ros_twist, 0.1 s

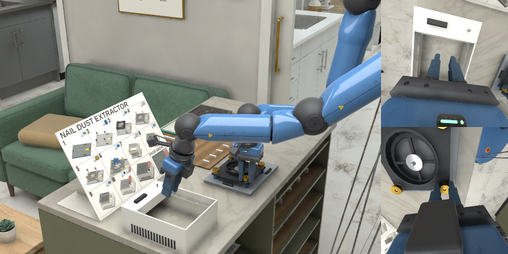R 448 -132 54, 0 0 -100, -86 52 0, 22. L 716 34 131, 24 -20 -95, -64 -77 0, 24. Base. Camera 803 1247 864, -11 -91 -40, -99 13 -2

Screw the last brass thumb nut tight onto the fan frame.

right_twist: {linear: {x: -0.001, y: 0.000, z: 0.004}, angular: {x: 0.00, y: 0.00, z: -1.92}}
right_gripper: {position: 0.032}
left_twist: {linear: {x: 0.000, y: 0.000, z: 0.000}, angular: {x: 0.00, y: 0.00, z: 0.00}}
left_gripper: {position: 0.024}
cmd_vel: {linear: {x: 0.000, y: 0.000}, angular: {z: 0.00}}
